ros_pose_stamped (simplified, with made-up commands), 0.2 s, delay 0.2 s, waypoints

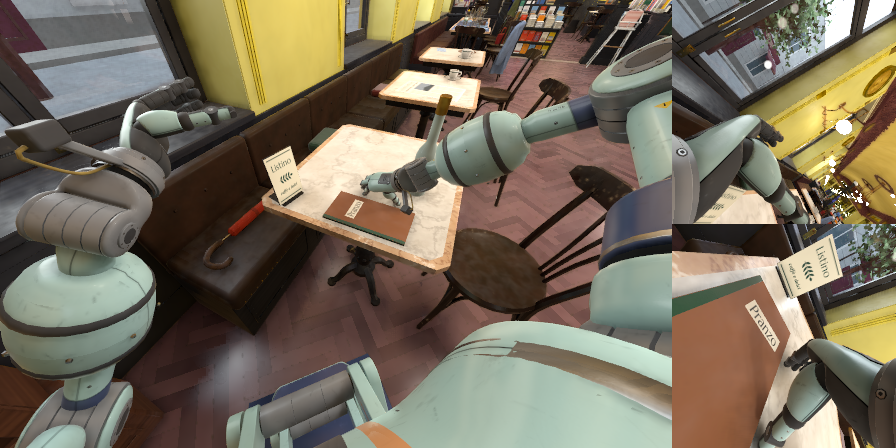R 609 -363 14, 35 -37 -86, 75 66 2, 96, tips 15 -12 123, 21 103 125, 4 106 125, -13 107 122. L 527 29 373, 44 -89 14, -89 -45 -8, 96, tips 15 12 123, 21 -106 124, 4 -106 125, -13 -107 122. Camera 122 -27 488, 64 -24 -73, -34 -94 0
right_pose: {position: {x: 0.6091, y: -0.3631, z: 0.0138}, orientation: {x: 0.400, y: 0.877, z: -0.100, w: 0.246}}
right_gripper: {position: 0.0960}
right_thumb: {thumb_x: 0.0154, thumb_y: -0.0124, thumb_z: 0.1229}
right_index: {index_x: 0.0209, index_y: 0.1030, index_z: 0.1251}
right_middle: {middle_x: 0.0040, middle_y: 0.1060, middle_z: 0.1253}
right_ring: {ring_x: -0.0126, ring_y: 0.1072, ring_z: 0.1217}
left_pose: {position: {x: 0.5272, y: 0.0289, z: 0.3732}, orientation: {x: 0.544, y: -0.368, z: 0.656, w: 0.373}}
left_gripper: {position: 0.0960}
left_thumb: {thumb_x: 0.0150, thumb_y: 0.0119, thumb_z: 0.1231}
left_index: {index_x: 0.0211, index_y: -0.1056, index_z: 0.1242}
left_middle: {middle_x: 0.0040, middle_y: -0.1062, middle_z: 0.1253}
left_ring: {ring_x: -0.0126, ring_y: -0.1069, ring_z: 0.1215}

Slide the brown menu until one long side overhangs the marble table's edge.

right_pose: {position: {x: 0.6085, y: -0.3629, z: 0.0070}, orientation: {x: 0.398, y: 0.878, z: -0.099, w: 0.246}}
right_thumb: {thumb_x: 0.0159, thumb_y: -0.0132, thumb_z: 0.1226}
right_index: {index_x: 0.0211, index_y: 0.1058, index_z: 0.1240}
right_middle: {middle_x: 0.0040, middle_y: 0.1061, middle_z: 0.1253}
right_ring: {ring_x: -0.0125, ring_y: 0.1072, ring_z: 0.1218}
left_pose: {position: {x: 0.5271, y: 0.0283, z: 0.3731}, orientation: {x: 0.544, y: -0.368, z: 0.656, w: 0.373}}
